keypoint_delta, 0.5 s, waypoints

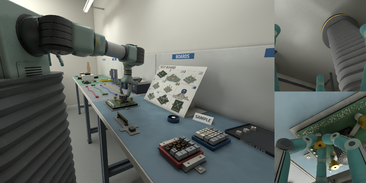R -81 250 972, -7 99 -12, -46 -14 -88, 13, tips 0 -15 146, 12 5 145, -12 11 146. L -554 17 861, 0 100 0, 100 0 -1, 142, tips 0 82 147, 71 -41 147, -71 -41 147. Base. Camera 300, 0 22 97, 100 1 0

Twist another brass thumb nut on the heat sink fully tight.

R499500501494497488507501511t500503499i494501498m504495498 B500500500
